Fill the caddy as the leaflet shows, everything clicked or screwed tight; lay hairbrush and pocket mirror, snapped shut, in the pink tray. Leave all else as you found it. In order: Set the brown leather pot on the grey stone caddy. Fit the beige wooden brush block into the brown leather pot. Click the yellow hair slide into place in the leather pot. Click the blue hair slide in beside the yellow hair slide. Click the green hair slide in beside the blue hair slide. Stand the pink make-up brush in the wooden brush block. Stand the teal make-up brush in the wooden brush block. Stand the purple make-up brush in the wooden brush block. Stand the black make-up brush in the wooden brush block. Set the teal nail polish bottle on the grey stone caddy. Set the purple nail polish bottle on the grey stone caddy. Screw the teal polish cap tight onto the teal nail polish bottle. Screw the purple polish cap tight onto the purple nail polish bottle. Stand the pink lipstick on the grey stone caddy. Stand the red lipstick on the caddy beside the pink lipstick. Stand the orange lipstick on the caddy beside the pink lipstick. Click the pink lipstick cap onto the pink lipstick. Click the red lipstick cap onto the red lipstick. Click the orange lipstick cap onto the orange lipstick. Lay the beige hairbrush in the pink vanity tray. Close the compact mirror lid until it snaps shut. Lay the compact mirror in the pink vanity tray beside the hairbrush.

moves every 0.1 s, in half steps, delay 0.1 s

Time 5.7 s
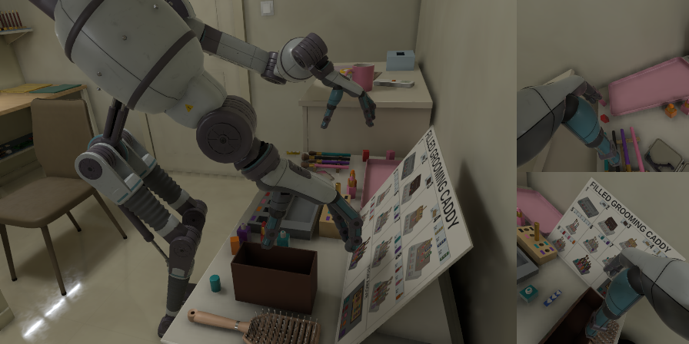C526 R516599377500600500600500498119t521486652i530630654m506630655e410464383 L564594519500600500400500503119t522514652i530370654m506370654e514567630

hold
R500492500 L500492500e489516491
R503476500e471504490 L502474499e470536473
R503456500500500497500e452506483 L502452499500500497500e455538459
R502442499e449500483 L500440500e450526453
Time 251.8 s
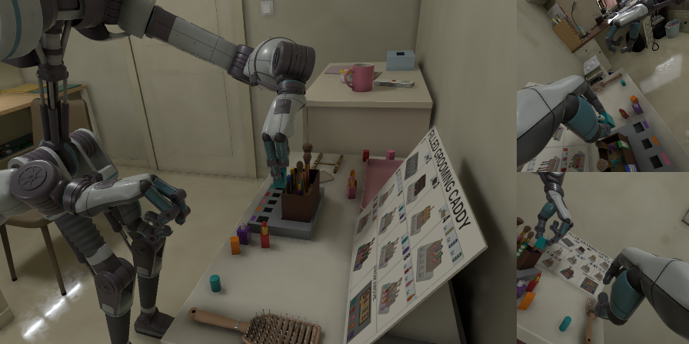C526 R456593382565574486572433483010t524537634i526580635m509554593e287569383 L506590434501600499525500597009t521463653i524422655m509445579e487551566

L503506612e477494600
L502520611e472496597
L502536601e467500588
L502548590t503490498i501509498m500499499
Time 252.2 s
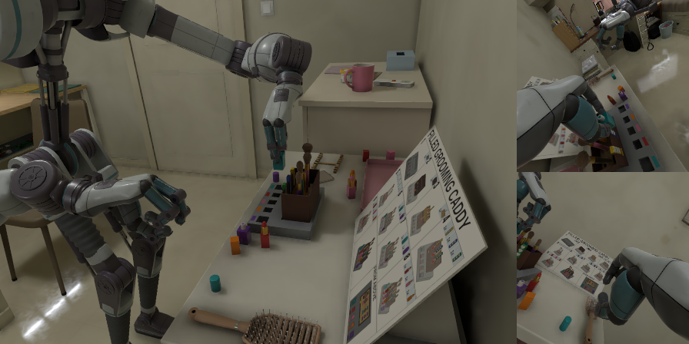C526 R456593382565574486572433483010t524537634i526580635m509554593e287569383 L506591457501600500525500597009t521463653i524422655m509445579e482550587

L501562570501502502500
L501566554
L501562538
L502556530501500502500
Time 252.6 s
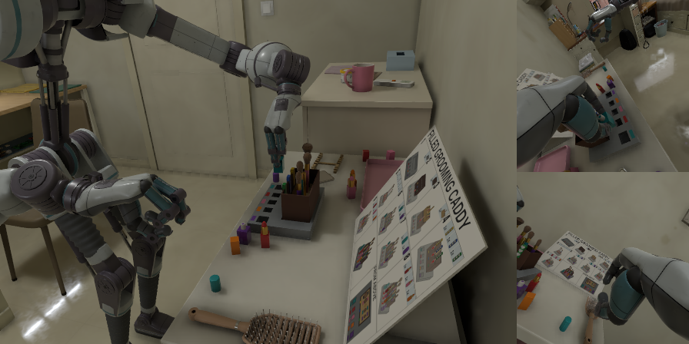C526 R456593382565574485572433483010t524537634i526580635m509554593e287569383 L507602472501600500526500596010t522463653i524422655m509444578e475551600

L500550518
L499540508
L500526503
L500510500
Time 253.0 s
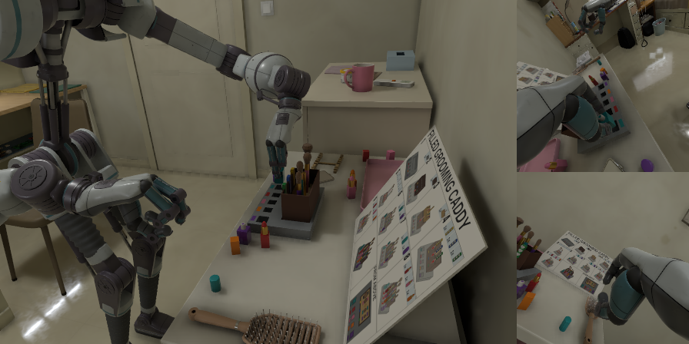C526 R456593382565574485572433483010t524537634i526580635m509554593e288569383 L507612476500600500526500596010t523463653i524422655m509444578e472554603

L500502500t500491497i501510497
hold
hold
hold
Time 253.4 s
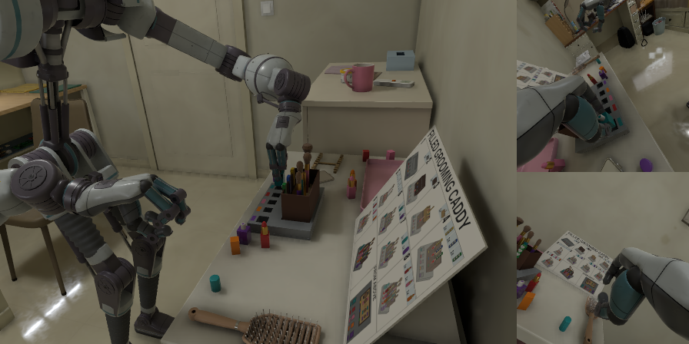C526 R456593382565574485572433483010t524537634i526580635m509554593e288569383 L507614476500600500526500596010t522463653i523422655m509444578e471555603

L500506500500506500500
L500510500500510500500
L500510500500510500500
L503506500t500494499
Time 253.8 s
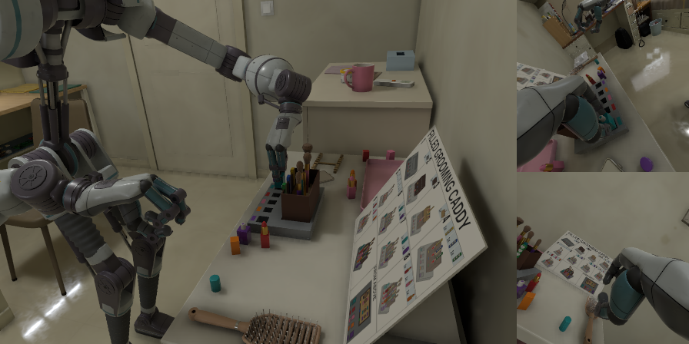C526 R456593382565574485572433483010t524537634i526580635m509554593e288569383 L507615476500600500530500595004t522460652i524426654m509444578e472555602

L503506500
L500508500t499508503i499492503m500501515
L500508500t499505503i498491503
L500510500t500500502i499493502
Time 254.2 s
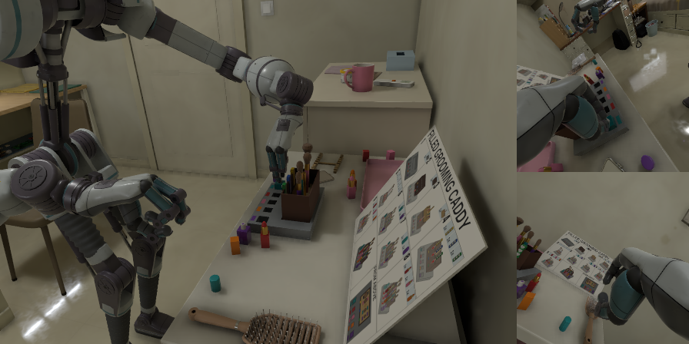C526 R456593382565574485572433483010t524537634i526580635m509554593e288569383 L507616476500600500532500595000t522456652i525429653m509445582e472556601

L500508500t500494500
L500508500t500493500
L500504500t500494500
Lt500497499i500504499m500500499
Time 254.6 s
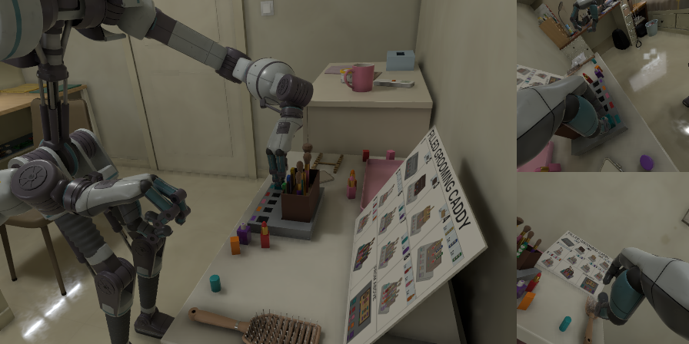C526 R456593382565574485572433483010t524537634i526580635m509554593e288569383 L507618476500600500532500595002t522456654i524422655m509445593e471556601

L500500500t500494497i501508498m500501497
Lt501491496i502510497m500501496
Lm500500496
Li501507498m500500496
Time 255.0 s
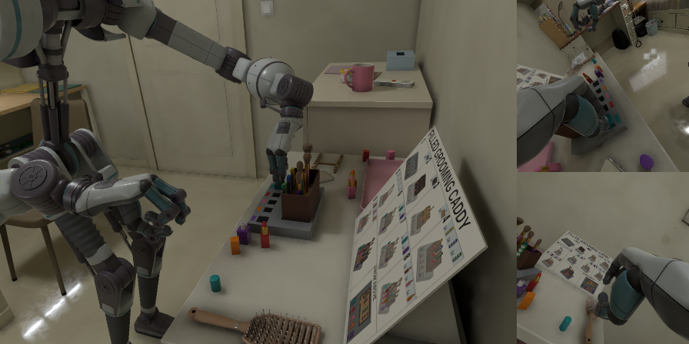C526 R456593382565574485572433483010t524537634i526580635m509554593e287569383 L507618477500600500532500595000t522454653i524426654m509446590e471556601

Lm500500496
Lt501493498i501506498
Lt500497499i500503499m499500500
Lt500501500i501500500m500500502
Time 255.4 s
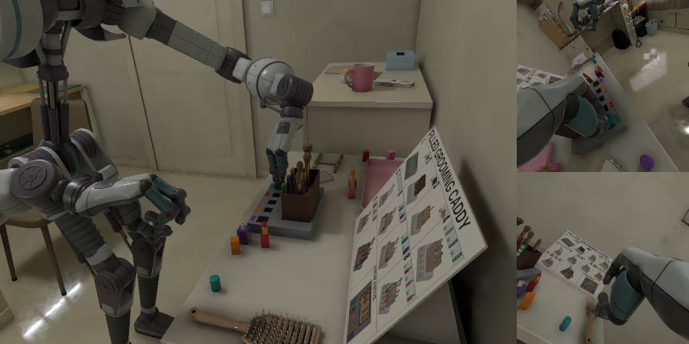C526 R456593382565574485572433483010t524537634i526580635m509554593e288569383 L507618477500600500532500595000t522454653i524426654m509446585e471556601

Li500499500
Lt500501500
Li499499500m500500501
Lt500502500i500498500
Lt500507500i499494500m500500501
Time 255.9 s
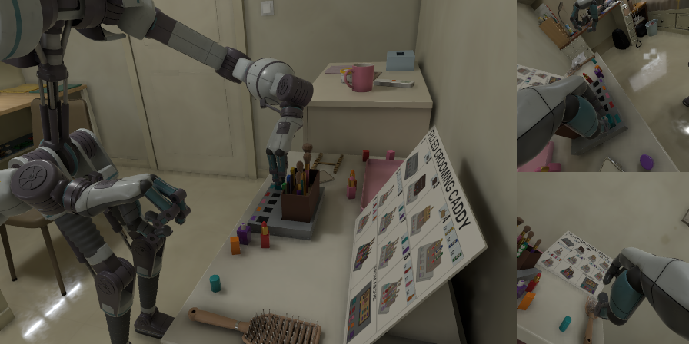C526 R456593382565574485572433483010t524537634i526580635m509554593e288569383 L507618476500600500532500595001t521456653i524424654m509446588e471556601

Lt500514500i499491500m500500503
Lt500511500
Lt500506500m500500503
Li499500500m500500502
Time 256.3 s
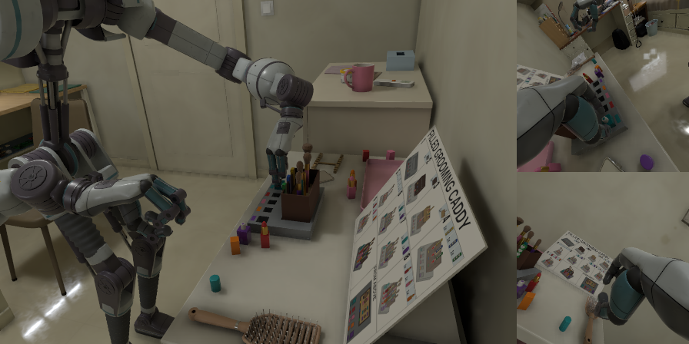C526 R456593382565574485572433483010t524537634i526580635m509554593e288569383 L507618476500600500532500595016t521468653i523416654m509446590e471556601

Lm500500502
hold
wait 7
L500488500
L500474500
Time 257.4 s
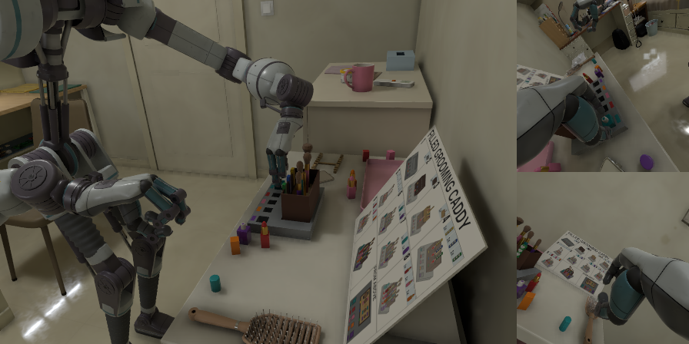C526 R456593382565574485572433483010t524537634i526580635m509554593e288569383 L507618477500600500532500595018t521469653i523415654m509446593e471556601

L502462499
L500460500
L500470500
L500484500
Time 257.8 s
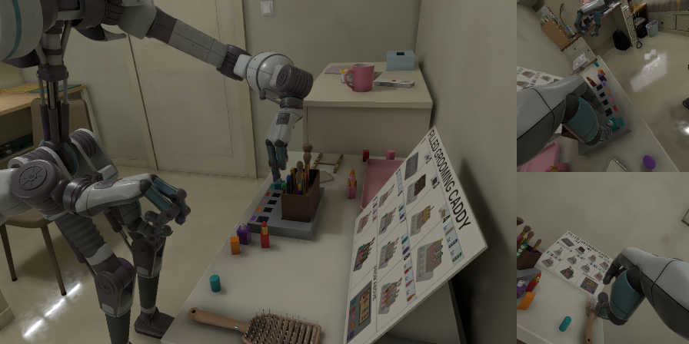C526 R456593382565574485572433483010t524537634i526580635m509554593e287569383 L507610477500600500532500595018t521469653i523415654m509446593e472554602

hold
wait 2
Ri500501501
Rt500495506i498508509
Rt500479517i496524518
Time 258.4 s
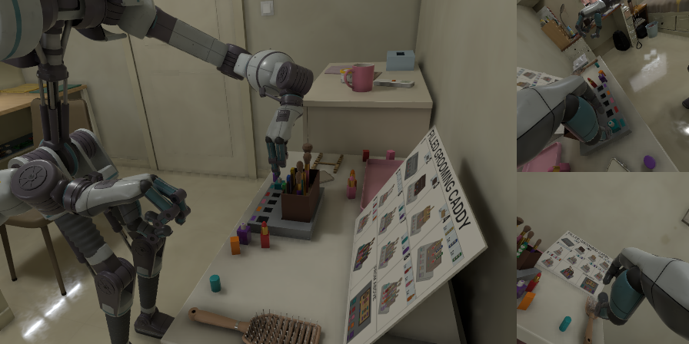C526 R456593382565574485572433483010t524537634i526580636m509554593e288569383 L507609477500600500532500595018t521469653i523415654m509446593e473554602

Rt499465519i496539516
Rt498460511i498534507
Rt498471501i500522498
Rt498485498
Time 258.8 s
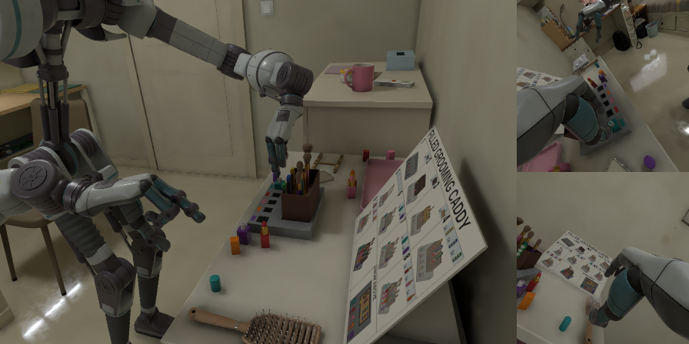C526 R456593382565574485572433483066t523501654i521621655m509554593e288569383 L507609476500600500532500595018t521469653i523415654m509446593e473554602

hold
hold
hold
R506504510501500504500t500502501i500497501 L498494510499492498500
R512510521501502507500t500505501i500494501 L497486521497482500500
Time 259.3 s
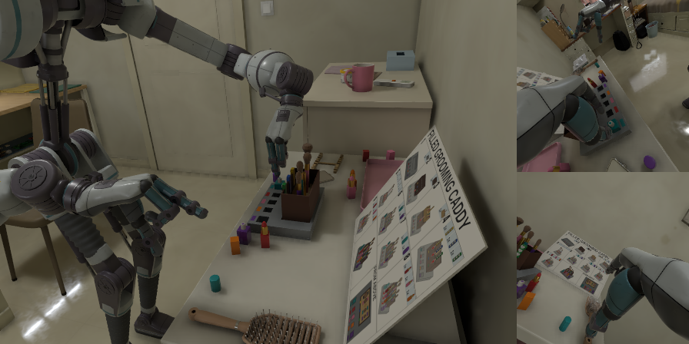C526 R456593382565574485572433483084t521486652i522627654m509554593e288569383 L507609476500600500532500595018t521469653i523415654m509446593e473554602

R519510529502502509500t500508501i500491501 L496482532496474498500
R520512533503502510500t500511501i500491500 L497480539495468497500
R524514535503502513500t500511501i500491500 L494478542493464498500
R525518539504504515500t500507499i500490500 L495474544493462498500
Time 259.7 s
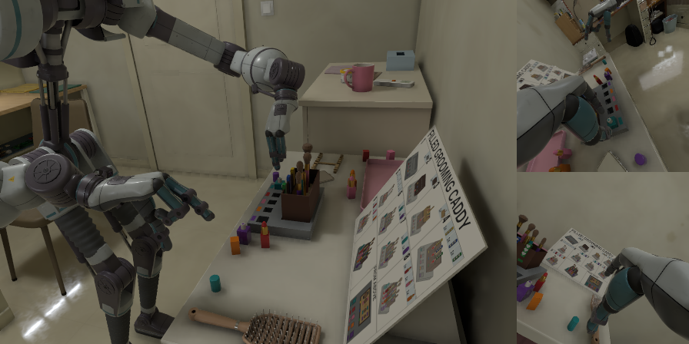C526 R459595387561578486576438481070t521495654i522617655m509554593e293571380 L507606482502600498515502599018t521469653i523415654m509446593e468552611

R528518542504504515500t500505499i500490500 L495476544493462498500
R529518546506502516500t500506499i500490499e561522485 L495478544493462498500
R530520548504502517500t500509500i500490500e565524487 L493482545493462498500
R532520547504504517500t500510500i500490500e567530496 L493482545493462495500
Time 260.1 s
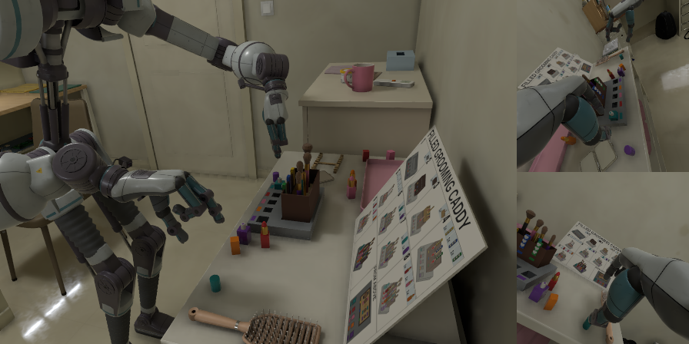C526 R465599396552584487581446477053t522505653i522603655m509554593e304575377 L506601491504600494488506599018t521469653i523416654m509446593e460548625

R530520545506504516500t500511500i500489500 L492486543493462495500
R529518544504502515500t500510500i501489500 L492486543493462498500
R528518542504502515500t500510500i500495500 L492490543493462498500
R528518542504502515500t500510500i500495500 L495490544495462497500
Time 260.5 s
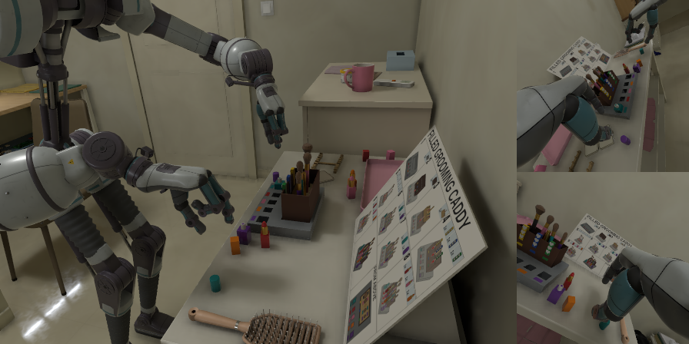C526 R471604406541591489587458474031t522519653i522588655m509554593e320584380 L504597501508599491458512590018t521469653i523416654m509446593e448543638

R525518539504504515500t500510500 L494494542495462497500
R524516537503502513500t500500499i500497500 L494496542495464497500
R523514533503502513500t500503499i501492499m500500497 L494500542495464497500
R522512529502502512500t500502500i500499500m500501500 L494500539495464497500
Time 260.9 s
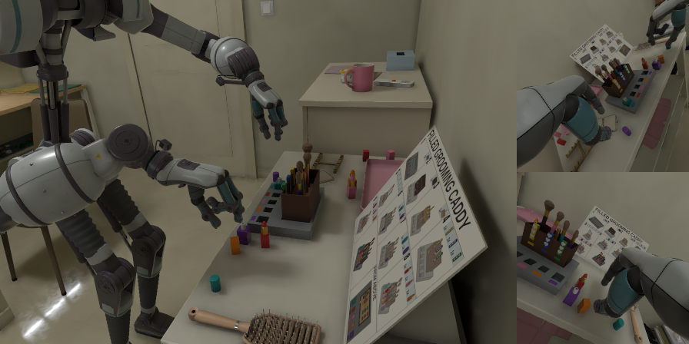C526 R475608413533594491589466471021t522528653i522585655m509554593e328589383 L504596509512599489439516577018t521469653i523416654m509446593e441542643

R519514529503502510500t500504500m500500501e545520517 L494500536495466497500e468496522
R518512527502502509500t500499500i500502500e540516516 L494500534496470498500
R517510523502502509500t500502500i500497500m500500499 L496500529496474498500
R515508521502502509500t500501500i500501500m499500500 L495500525497478497500
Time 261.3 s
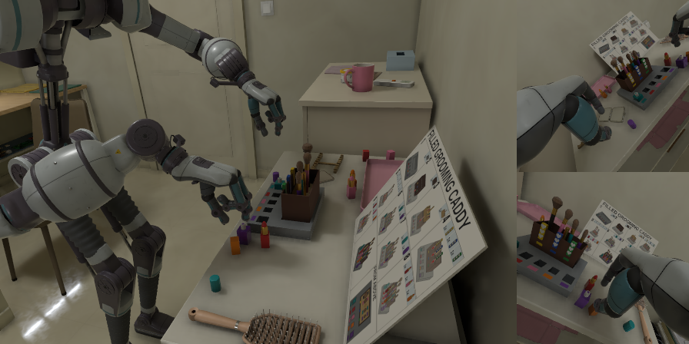C526 R479611419525596492591473469019t522530653i523584655m509554593e338594387 L503596517516598489422520560018t521469653i523416654m509446593e435541648

R512510521i500499500m500500501 L497504521499482498500
R510508518502502506500t500501500i500502500m500500501 L497502515499486498500
R508504509 L499500508499490498500
L498500504
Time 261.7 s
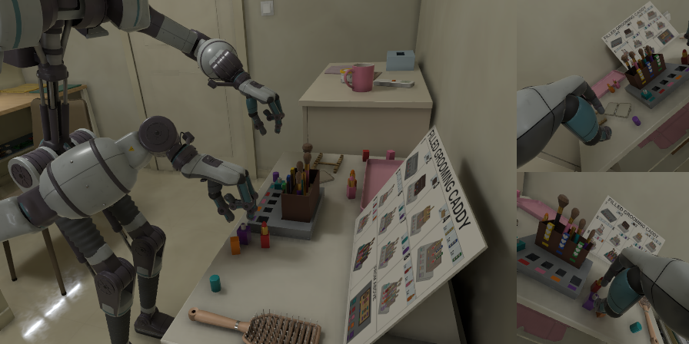C526 R481613424521598493592478468017t522531653i523583655m509554593e343596391 L502596521519598489415522548018t521469653i523416654m509446593e431541649

R500502500
hold
hold
R500518500
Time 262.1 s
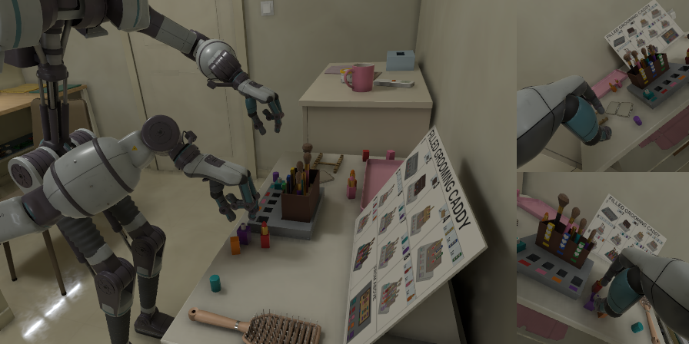C526 R482613424520598494592479467017t522531653i523584655m509554593e344597391 L502596521520597489414523546018t521469653i523416654m509446593e430542649

R502536499498498501500
R500546500
R502540499
R500534500
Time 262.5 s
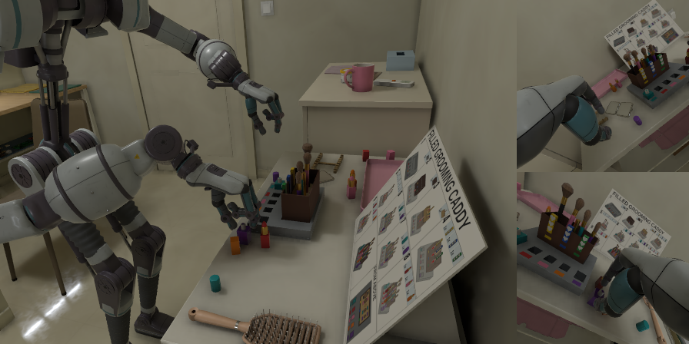C526 R482620424519598493593480468017t522531653i523584655m509554593e343597392 L502596521520597489414523546018t521469653i523416654m509446593e430542649

R500526500e493502501
R498516501e494500500
Re497500500
hold
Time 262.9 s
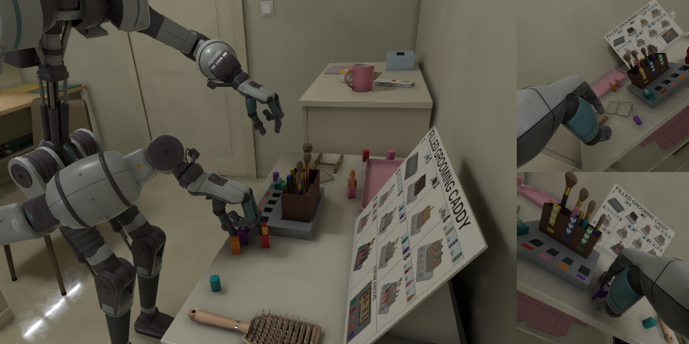C526 R482624424519598493593480468017t522531653i523584655m509554593e341597393 L502596521520597489414523546018t521469653i523416654m509446593e430542650

hold
Ri500499500
Rt499504500i500496500
hold
Rt500504500i500496500
Rt500503500i500496500
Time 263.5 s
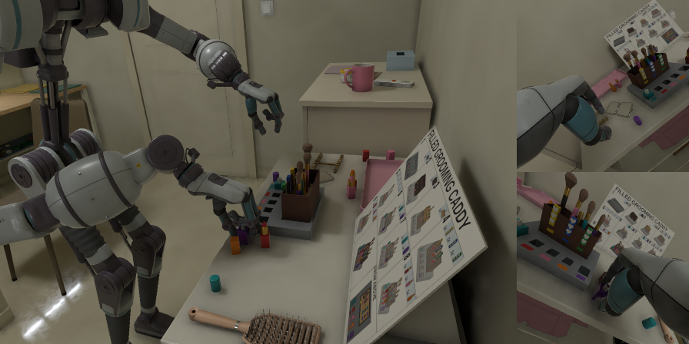C526 R482624424519598493593480468013t521534653i523581655m509554593e341597393 L502596521520597489414523546018t521469653i523416654m509446593e430542649

Rt500499500i500499500
Rt501504499i501495499m500500499
Rt501509497i502490497m500499496
Rt501514496i502487496
Rt501513497m500500496
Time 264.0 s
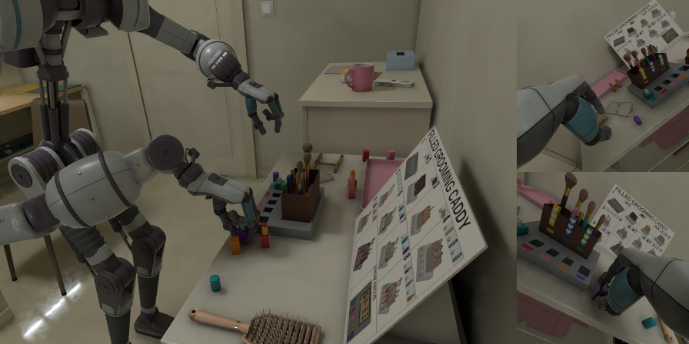C526 R482624424519598493593480468010t521536653i524578655m509554592e341597393 L502596521520597489414523546018t521469653i523416654m509446593e430542649

Rm500500496
Rt502513497m500500496
Rm500500496
R500496500m500500496
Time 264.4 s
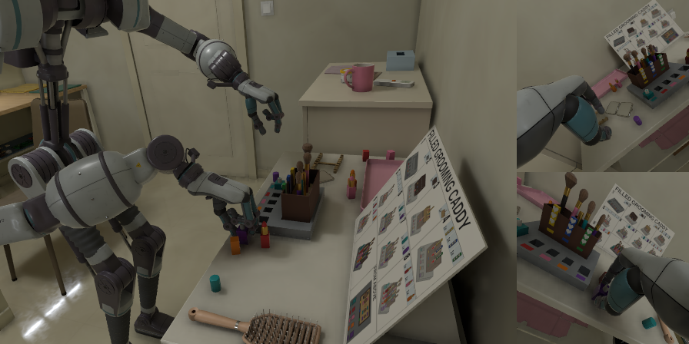C526 R482624424519598493593480468009t521536653i524578654m509554586e341597393 L502596521520597489414523546018t521469653i523416654m509446593e430542649

R500480500
R502462499500498500500m500500496
R504450502500490500500
R505452506500480500500
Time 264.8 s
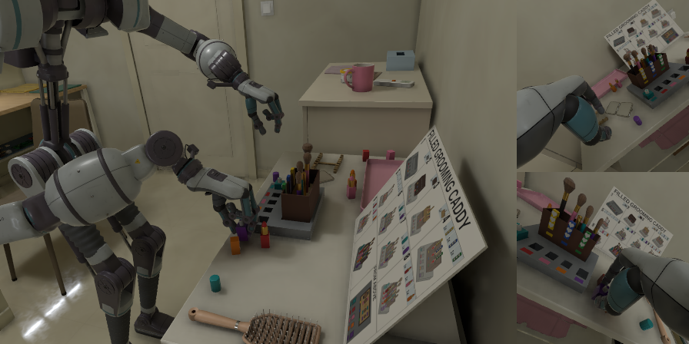C526 R482620424520598493593479468009t521537653i524578654m509554582e342597392 L502596521520597489414523546018t521469653i523416654m509446593e430542649

R508466506500470500500m500502498
R509486508501464502500e514456433
R511494507501462502500e514452430
R511496507501460502500e517450433
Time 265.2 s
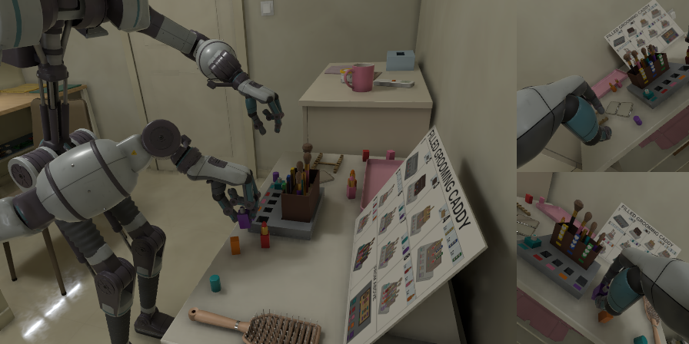C526 R484614426520598496597480487010t521537653i524578654m509556578e345591382 L502596522520597489414523546018t521469653i523416654m509446593e430542649

R511496509501460502500e518450438
R511494509501460502500
R511496509501460502500
R511496507503460500500
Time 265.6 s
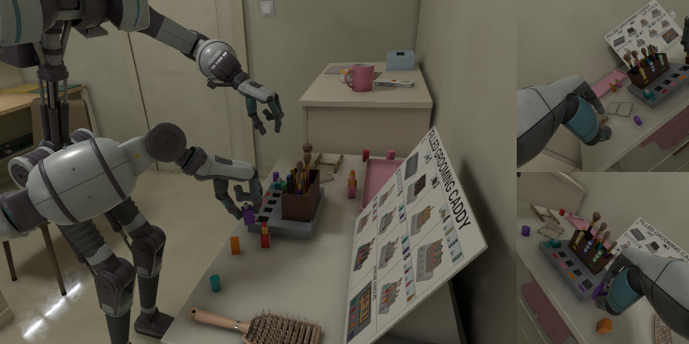C526 R486612428519598501597481514010t521537653i524578654m509556578e350581370 L502596521520597489414523546018t521469653i523416654m509446593e430542649

R512496508503460500500
R512496508501462502500
R511496509503462503500
R511494509503460503500
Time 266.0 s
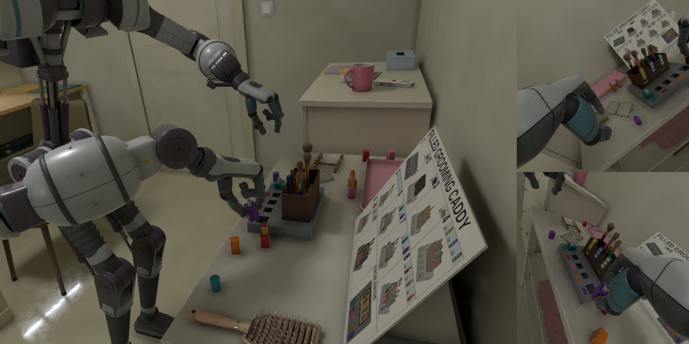C526 R488612430518598506589481541010t521537653i524578654m509556578e356572360 L502596521520597489414523546018t521469653i523416654m509446593e430542649

R512494508501460502500
R513494510503460500500
R513496510503460503500
R512496508503460503500
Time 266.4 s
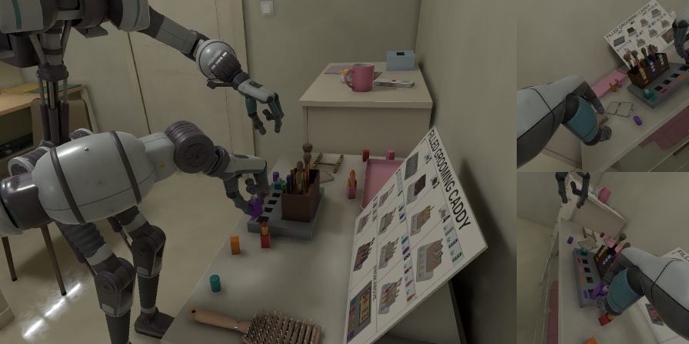C526 R490611433514598511575482564010t521537653i524578654m509556578e364564355 L502596521520597489414523546018t521469653i523416654m509446593e430542649

R511496509501462502500
R511496509501464502500
R512496511501466502500
R511496509500468503500
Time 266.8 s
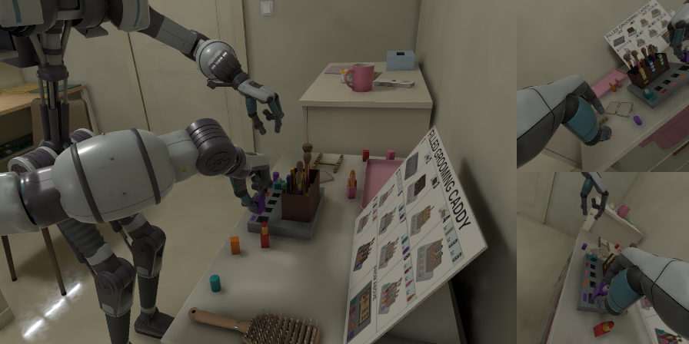C526 R492610435510598514555482582010t521537653i524578654m509556578e373562355 L502596521520597489414523546018t521469653i523416654m509446593e430542649

R509500508500474503500
R508502504501478502500
R504518505501484502500
R503528503
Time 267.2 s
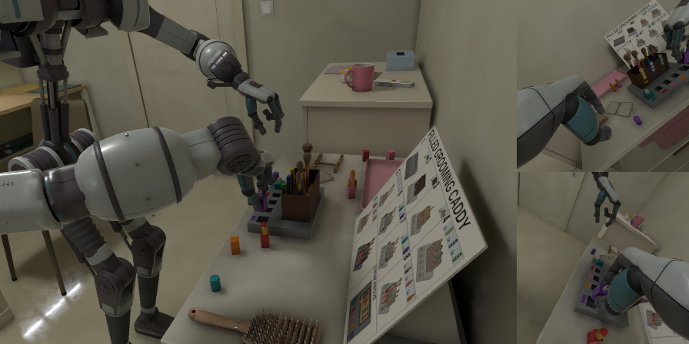C526 R493610436506598516538482591010t521537653i524578654m509556578e381562358 L502596522520597489414523546018t521469653i523416654m509446593e430542649

R501524502498496501500
R500510500
R500502500
R500502500
